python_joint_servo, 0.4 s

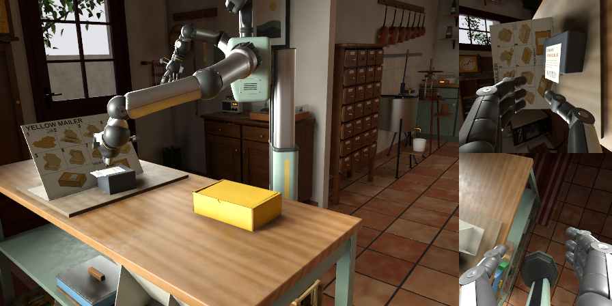R joints 144 69 -121 132 -81 6 -99, 474 -330 356, 40 -1 -91, -31 -94 -13, 100, tips 0 -60 145, 23 58 147, 0 58 147, -23 58 147. L joints 59 67 -65 48 -67 59 13, 587 487 199, 45 -80 -41, -19 36 -91, 30, tips 0 25 145, 23 -23 147, 0 -23 147, -23 -23 147. Torso joints 820. Base. Camera 161 1768 510, -1 -97 -25, -100 2 -3
right.servo_j([2.521, 1.203, -2.117, 2.311, -1.419, 0.101, -1.729])
right.gripper.move(0.100)
right.move_thumb(0.000, -0.060, 0.145)
right.move_index(0.023, 0.058, 0.147)
right.move_middle(0.000, 0.058, 0.147)
right.move_ring(-0.023, 0.058, 0.147)
left.servo_j([1.037, 1.173, -1.139, 0.840, -1.164, 1.035, 0.234])
left.gripper.move(0.030)
left.move_thumb(0.000, 0.025, 0.145)
left.move_index(0.023, -0.023, 0.147)
left.move_middle(0.000, -0.023, 0.147)
left.move_ring(-0.023, -0.023, 0.147)
torso.move(0.820)
base.move(0.000, 0.000, 0.000)

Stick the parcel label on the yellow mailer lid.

right.gripper.move(0.099)
right.move_thumb(0.000, -0.059, 0.145)
right.move_middle(0.000, 0.057, 0.147)
right.move_ring(-0.023, 0.057, 0.147)
left.servo_j([1.023, 1.047, -1.261, 0.673, -1.050, 1.105, 0.213])
left.move_thumb(0.000, 0.024, 0.145)
